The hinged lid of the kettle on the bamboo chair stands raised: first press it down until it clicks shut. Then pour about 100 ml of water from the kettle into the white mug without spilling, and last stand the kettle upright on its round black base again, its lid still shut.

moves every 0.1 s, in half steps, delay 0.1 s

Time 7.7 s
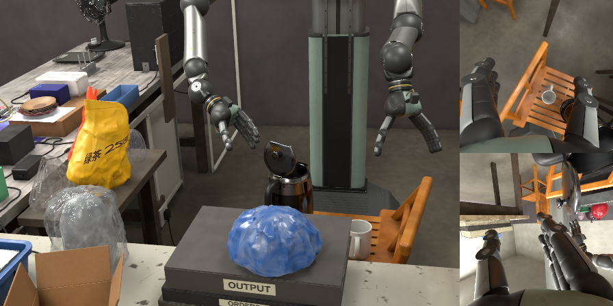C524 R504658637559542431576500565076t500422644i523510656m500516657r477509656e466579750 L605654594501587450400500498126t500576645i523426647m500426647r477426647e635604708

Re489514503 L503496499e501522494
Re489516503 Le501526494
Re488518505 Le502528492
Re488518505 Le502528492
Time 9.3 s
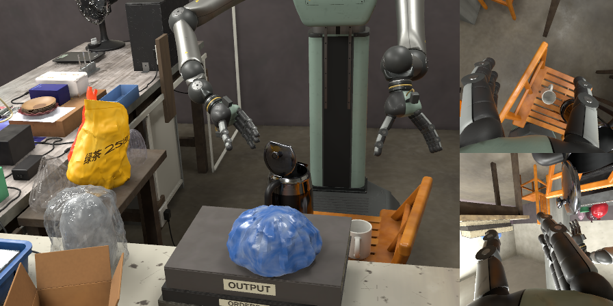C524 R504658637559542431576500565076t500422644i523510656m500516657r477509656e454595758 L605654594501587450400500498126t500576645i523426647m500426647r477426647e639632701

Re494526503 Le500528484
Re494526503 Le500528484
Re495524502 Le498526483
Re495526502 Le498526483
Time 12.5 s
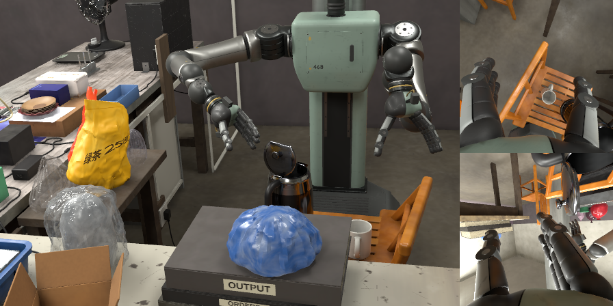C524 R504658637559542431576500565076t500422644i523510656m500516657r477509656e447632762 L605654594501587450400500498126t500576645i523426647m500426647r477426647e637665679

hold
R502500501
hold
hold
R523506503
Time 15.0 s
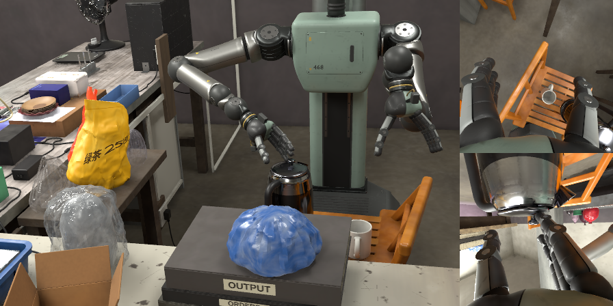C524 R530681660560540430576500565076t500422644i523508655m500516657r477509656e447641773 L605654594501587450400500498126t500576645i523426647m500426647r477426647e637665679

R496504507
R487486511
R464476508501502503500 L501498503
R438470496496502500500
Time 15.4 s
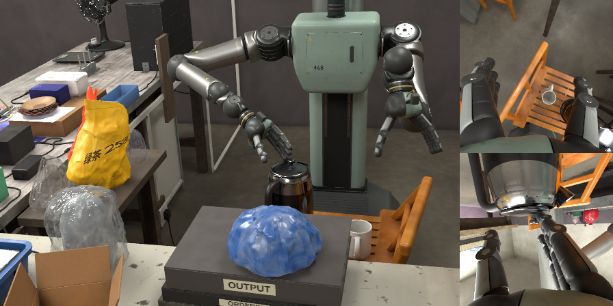C524 R524678661558541430577500564076t500422644i523509656m500516657r477509656e446638777 L605654594501587450400500498126t500576645i523426647m500426647r477426647e637665679

R426484476493504496500
R424498456490506493500
R423506445489508492500
R422508442487510491500e502514479
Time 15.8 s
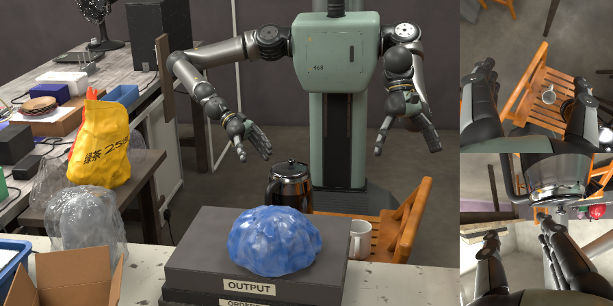C524 R509677652557534426579500561076t500422644i523509656m500516657r477509656e446638778 L605654594501587450400500498126t500576645i523426647m500426647r477426647e637665679

R429508446483508489500
R442514453480506487500
R481544481479502484500
R519572503479494484500
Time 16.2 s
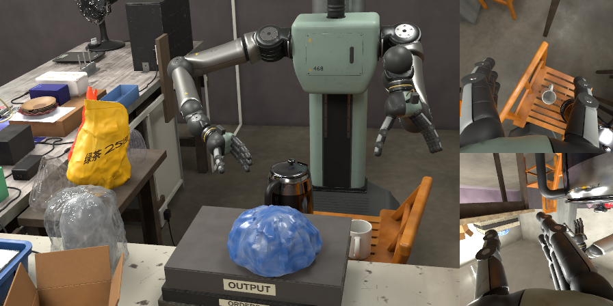C524 R498682643557518420581500558076t500422644i523509656m500516657r477509656e447644774 L605654594501587450400500498126t500576645i523426647m500426647r477426647e637666679

R535586510482490488500
R534586505485488490500
R530582500490484490500
R522570496492484493500
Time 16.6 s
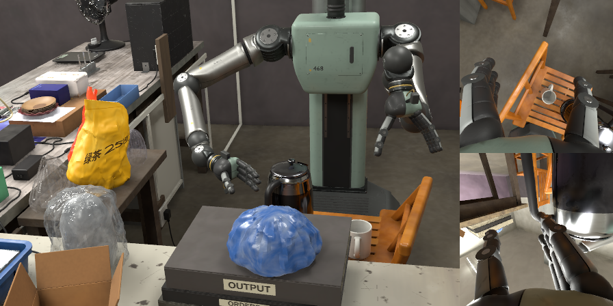C524 R505703644568503426574500568076t500422644i523509656m500516657r477509656e453658767 L605654594501587450400500498126t500576645i523426647m500426647r477426647e637666679

R517554493495486497500
R513538493496488498500
R509520496
hold
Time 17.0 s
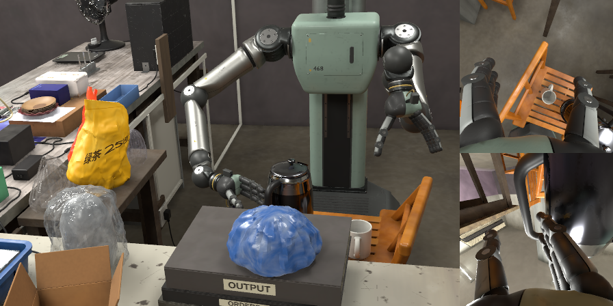C524 R507710642572500431569500572076t500422644i523509656m500516657r477509656e458665761 L605654594501587450400500498126t500576645i523426647m500426647r477426647e637666679

hold
hold
hold
R500498500
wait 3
R511496483
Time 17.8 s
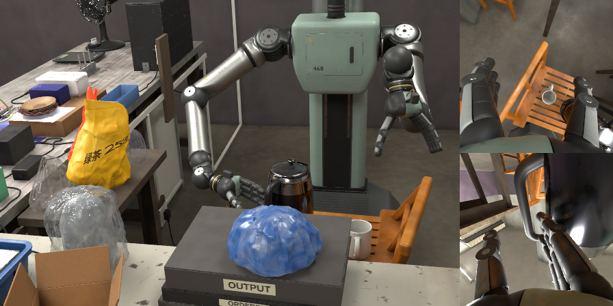C524 R507710642572500431569500572076t500422644i523509656m500516657r477509656e458665761 L605654594501587450400500498126t500576645i523426647m500426647r477426647e637666679

R523496467500498500500
R532496458
R533498459500496500500
R533496459500494500500
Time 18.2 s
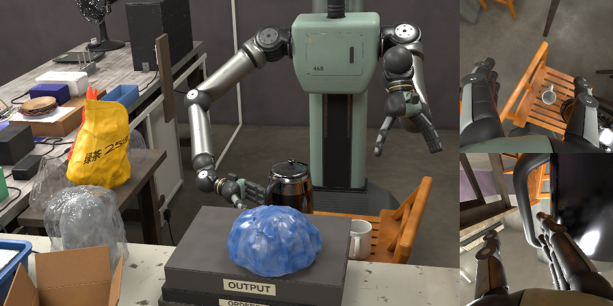C524 R513710634574500433567500574076t500422644i523509656m500516657r477509656e462667753 L605654594501587450400500498126t500576645i523426647m500426647r477426647e637666679

R531496460500492500500
R527496462500488500500
R528498465502486501500
R532498470501486503500
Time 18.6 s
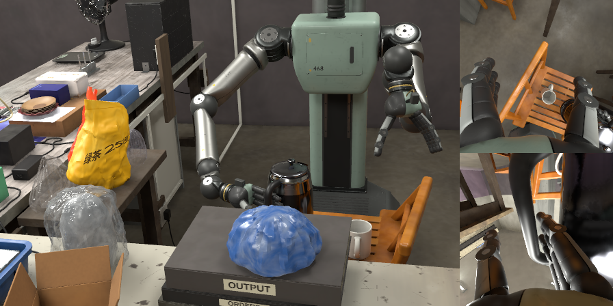C524 R519710626579500439561500579076t500422644i523509656m500516657r477509656e469668741 L605654594501587450400500498126t500576645i523426647m500426647r477426647e637666679

R537498474499486502500
R536498481500488500500
R535496482500490500500
R533498486500490500500
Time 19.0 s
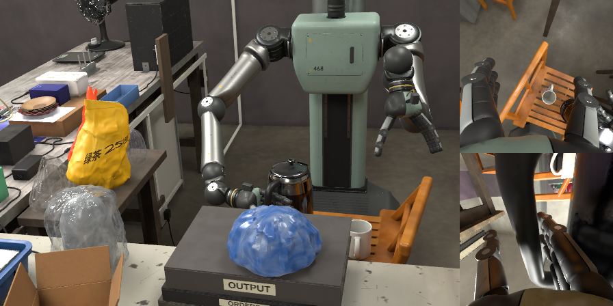C524 R528709620585500448552500585076t500422644i523509656m500516657r477509656e476668732 L605654594501587450400500498126t500576645i523426647m500426647r477426647e637666679

R528500490500492500500
R516500495
R505498498499498502500
hold
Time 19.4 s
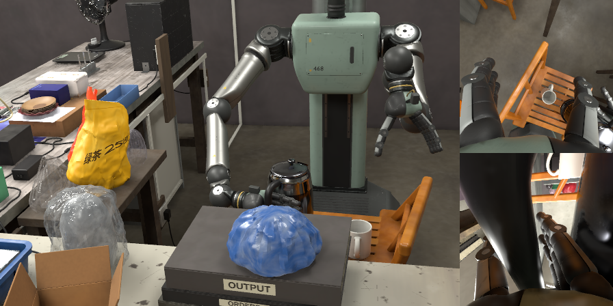C524 R531710619587500451549500587076t500422644i523509656m500516657r477509656e479668728 L605654594501587450400500498126t500576645i523426647m500426647r477426647e637666679

hold
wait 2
R503498504
hold
R501498503
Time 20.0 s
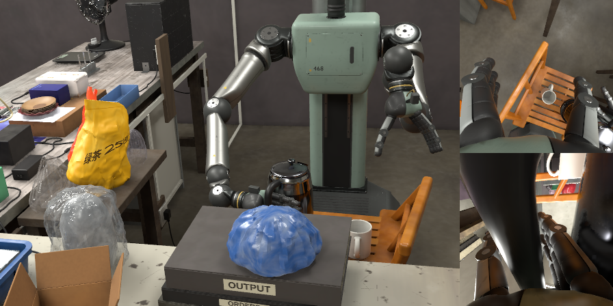C524 R531710619587500451549501587076t500422644i523509656m500516657r477509656e479668728 L605654594501587450400500498126t500576645i523426647m500426647r477426647e637666679

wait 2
Ri500498499m500498499r500498499
Rt500511504i500475488m500472489r500468484
Rt500541508i500439435m500433436r500437427
Rt500569500i500460383m500453383r500464378
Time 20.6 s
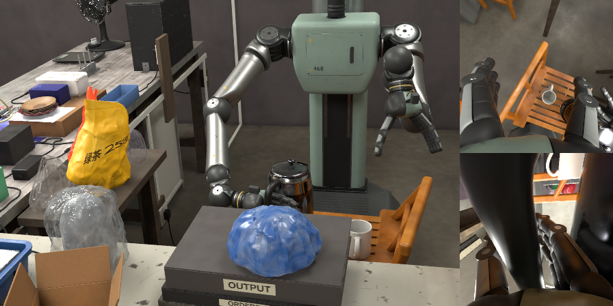C524 R531710619587500451549501587007t500441651i523464624m500466627r477460619e479668728 L605654594501587450400500498126t500576645i523426647m500426647r477426647e637666679

Rt500567493i500506382m500508377r500515381
Rt500553489i500536423r500541426
Rt500552488m500531405
Rt500546488i500531478m500537409r500535477
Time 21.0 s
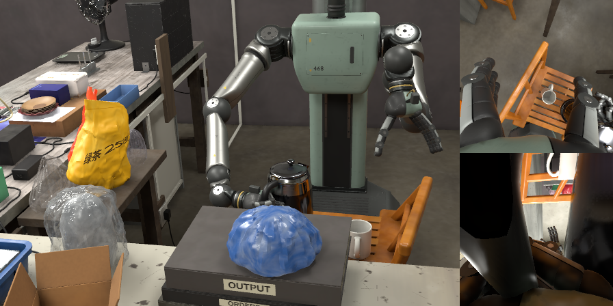C524 R531710619587500451549502587000t500472645i523460543m500467598r477460543e479668728 L605654594501587450400500498126t500576645i523426647m500426647r477426647e637666679

Rt500534491i500534478m500543423r500539476
Rt500508501i500540478m500537425r500543478
Rt500466503
Rt500465503
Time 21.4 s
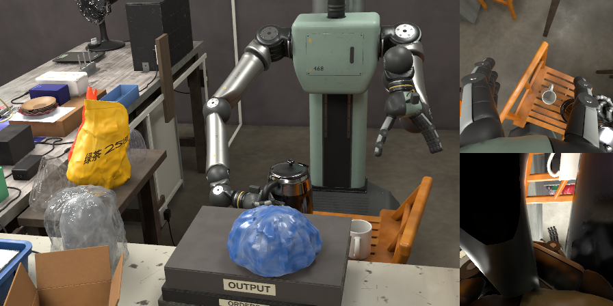C524 R531710619587500451549502587000t500457647i523460542m500467592r477460541e479668728 L605654594501587450400500498126t500576645i523426647m500426647r477426647e637666679

Rt500471501m500536428
Rt500482499i500540480m500536434
Rt500490500m500536436
Rt500496501m500535436
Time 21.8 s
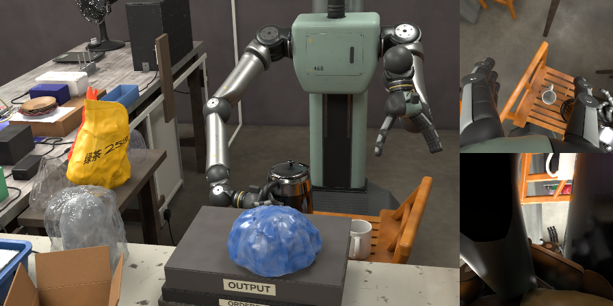C524 R531710619587500451549501587022t500427643i523461541m500466585r477460541e479668728 L605654594501587450400500498126t500576645i523426647m500426647r477426647e637666679

hold
hold
hold
Rt500562506i500537481m500532435r500539478
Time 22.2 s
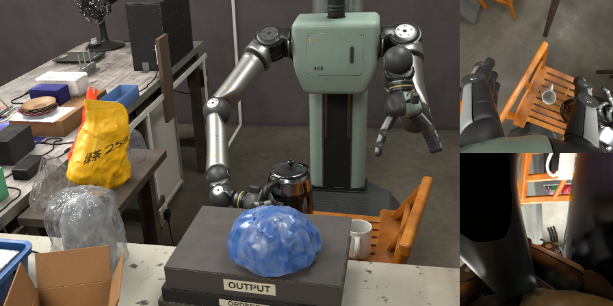C524 R531710619587500451549501587029t500420641i523461541m500467585r477460541e479668728 L605654594501587450400500498126t500576645i523426647m500426647r477426647e637666679

Rt500585495i500540481m500540433r500543479
Rt500579493i500543481m500544432r500546479
Rt500550491i500546482m500538432r500549480
Rt500530491i500548482r500551480
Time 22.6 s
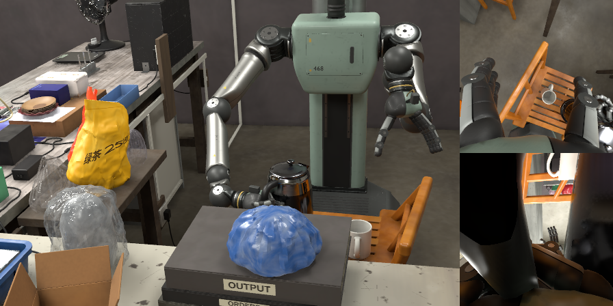C524 R531710619587500451549501587000t500488643i523461540m500482569r477461540e479668728 L605654594501587450400500498126t500576645i523426647m500426647r477426647e637666679

Rt500516494i500549482m500529451r500552481
R499496502i500550482m500529452r500554480
Rt500511495i500551482m500528451
Ri500552481m500529452
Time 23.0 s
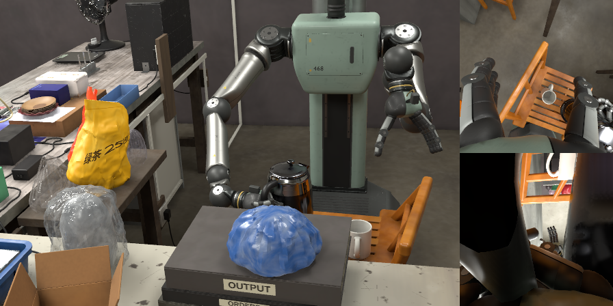C524 R531710619587500451549502587000t500495640i523461539m500483568r477461539e479668728 L605654594501587450400500498126t500576645i523426647m500426647r477426647e637666679

R499488502505500498500t500510496m500528451
R503472504509500496500i500552482m500529452
R502452501509500496500i500548480m500528451
R504432497506502501500m500529452
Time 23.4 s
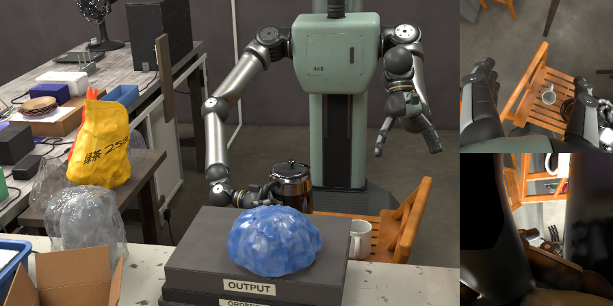C524 R531705619587499450550499587000t500496639i523461538m500482568r477461539e476667730 L605655594501587451400500498126t500576645i523426647m500426647r477426647e637666679

R502430492502506508500m500528451
R499446488497512514500m500529452
R497458485492518519500m500528451
R496458482490520522500m500529452
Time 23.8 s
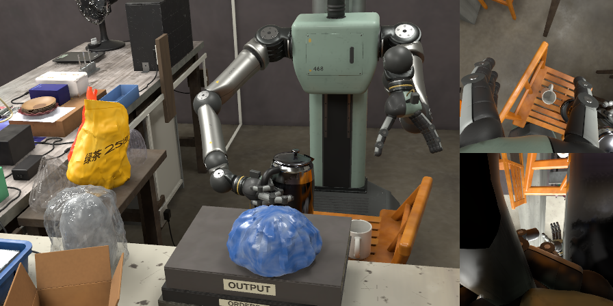C524 R530695616580503441558514580000t500496639i523461538m500482568r477461539e470661734 L605654594501587451400500498126t500576645i523426647m500426647r477426647e637666679

R498458483491518525500m500528451e477460506
R503460486493518526500m500529452e481458501
R508464486492520527500m500528451e483462502
R508468486494518528500m500529452
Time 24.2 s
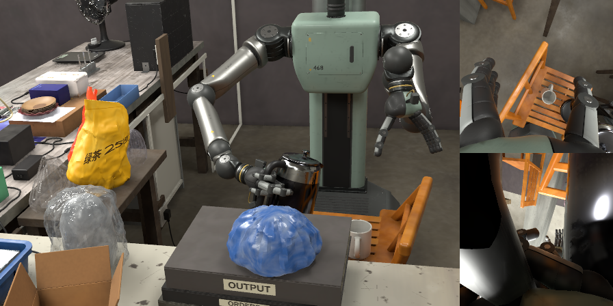C524 R531690613571509430564533569000t500496639i523461538m500482568r477461539e465655736 L605654594501587450400500498126t500576645i523426647m500426647r477426647e637665679

R508472486496518529500m500528451
R511472488495518531500m500529452
R515474490496518532500m500528451
R516478488499518531500m500529452
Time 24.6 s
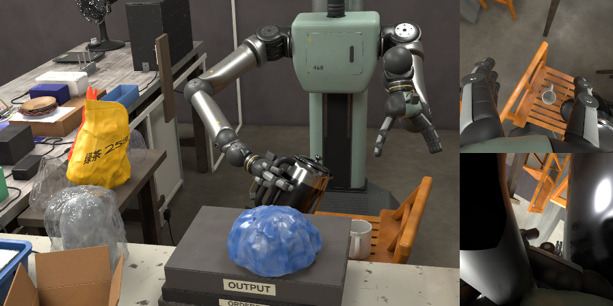C524 R533685609556517419562556555000t500496639i523461538m500483568r477461539e464650735 L605654594501587451400500498126t500576645i523426647m500426647r477426647e637665679

R517484486499518531500m500528451
R519488485499518531500m500529452
R518488487501516532500m500528451
R520488488503514533500m500529452
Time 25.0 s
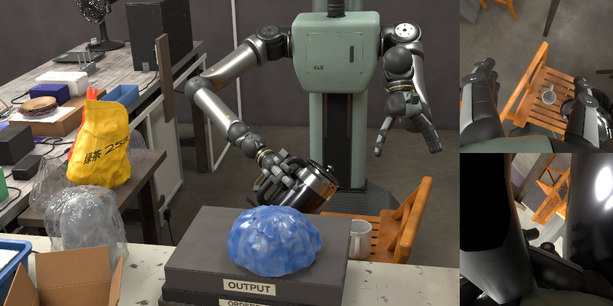C524 R535685605542522412555571544000t500496639i523461538m500483568r477461539e465648732 L605654594501587451400500498126t500576645i523426647m500426647r477426647e637665679

R521494486503512533500m500528451
R521500486503510531500m500529452
R519506485504510530500
R517510489505508525500
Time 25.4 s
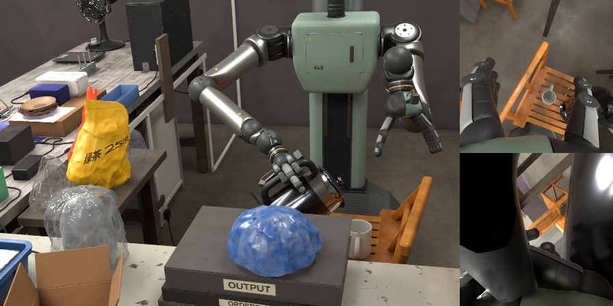C524 R539686602529527408542583538000t500496639i523461538m500483568r477461539e470647726 L605654594501587451400500498126t500576645i523426647m500426647r477426647e637665679

R518508492506506523500
R514506494507502520500
R511502497506500514500
R504498500
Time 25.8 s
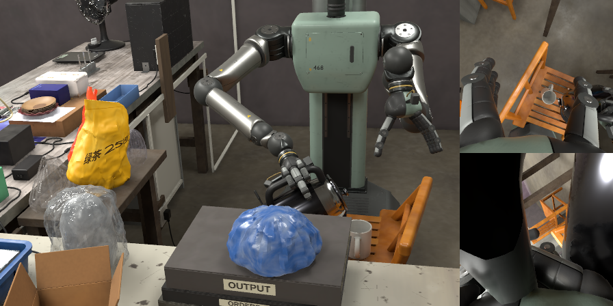C524 R542689599523529407532588535000t500497639i523461538m500483565r477461537e474647722 L605654594501587451400500498126t500576645i523426647m500426647r477426647e637665679

R504494502507500504500m500525453
Rm500527453
hold
hold
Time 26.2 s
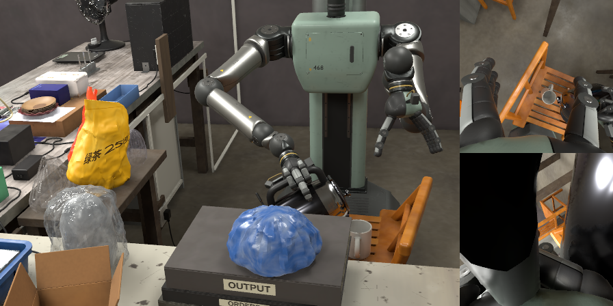C524 R542689599523529407532588535000t500496639i523461538m500483565r477461537e474647721 L605654594501587451400500498126t500576645i523426647m500426647r477426647e637665679

hold
Rm500528454
hold
hold
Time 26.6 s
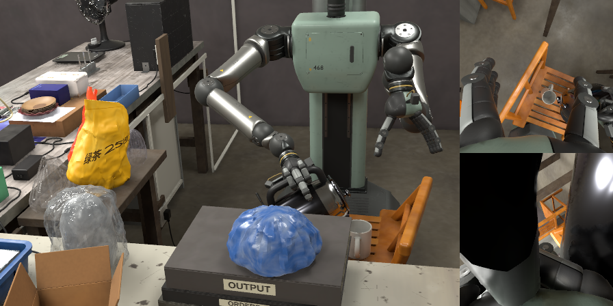C524 R542689599523529407532588535000t500496639i523461538m500483565r477461537e474647721 L605654594501587451400500498126t500576645i523426647m500426647r477426647e637665679

Rm500528455
hold
hold
Rm500529456
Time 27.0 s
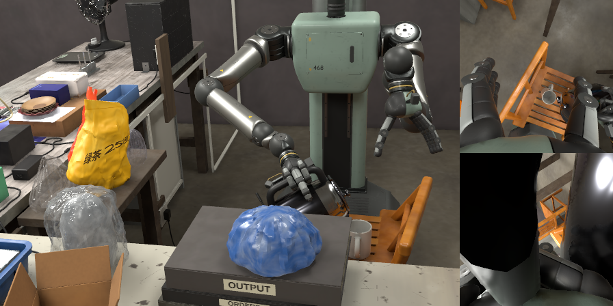C524 R542689599523529407532588535000t500496639i523461538m500483565r477461537e474647722 L605654594501587451400500498126t500576645i523426647m500426647r477426647e637665679

hold
hold
hold
hold
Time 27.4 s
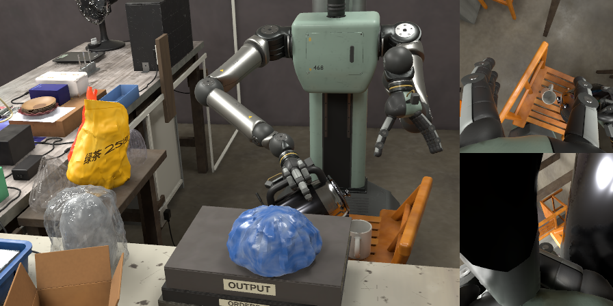C524 R542689599523529407532588535000t500496639i523461538m500483565r477461537e474647722 L605654594501587451400500498126t500576645i523426647m500426647r477426647e637665679

hold
hold
hold
hold
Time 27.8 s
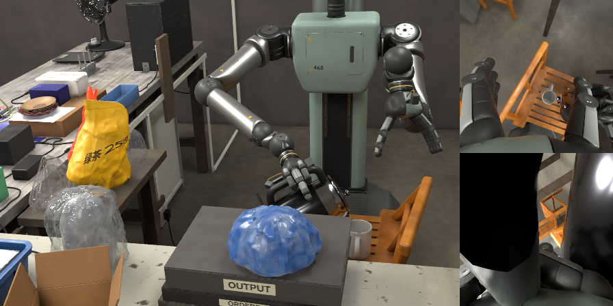C524 R542689599523529407532588535000t500496639i523461538m500483565r477461537e474647722 L605654594501587451400500498126t500576645i523426647m500426647r477426647e637665679

hold
hold
hold
hold
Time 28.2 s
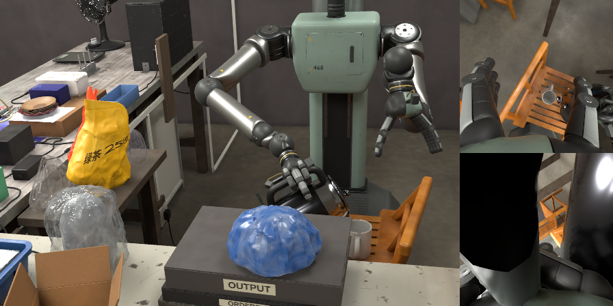C524 R542689599523529407532588535000t500496639i523461538m500483565r477461537e474647722 L605654594501587451400500498126t500576645i523426647m500426647r477426647e637665679

hold
hold
hold
hold
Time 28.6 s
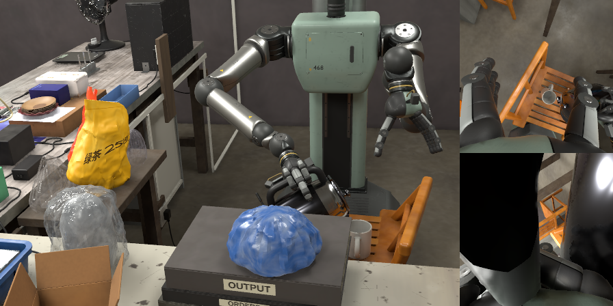C524 R542689599523529407532588535000t500495639i523461538m500483564r477461537e474647722 L605654594501587451400500498126t500576645i523426647m500426647r477426647e637665679

hold
hold
R509496505506500510500
R516498504506502514500
